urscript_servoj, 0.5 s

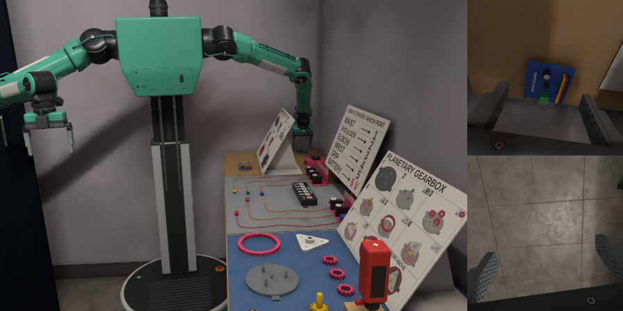R joints 30 62 -37 121 -112 99 -135, 455 -349 289, 0 0 -100, 0 100 0, 110. L joints -40 68 -100 53 -103 -32 13, -366 739 46, -30 6 -95, -17 -98 -1, 80. Torso joints 849. Base. Camera 1675 65 563, -96 13 -26, 14 99 -3
servoj([0.5251, 1.0832, -0.6466, 2.1201, -1.9615, 1.7316, -2.3504]) # right
rq_move(0) # right
servoj([-0.6925, 1.1802, -1.7499, 0.9292, -1.8005, -0.5583, 0.2252]) # left
rq_move(70) # left
set_torso([0.849])
set_base([0.000, 0.000, 0.0000])

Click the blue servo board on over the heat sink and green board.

servoj([-0.6621, 1.0994, -1.7745, 0.8125, -1.8529, -0.5364, 0.2985]) # left
rq_move(102) # left
set_base([0.000, 0.000, -0.0001])
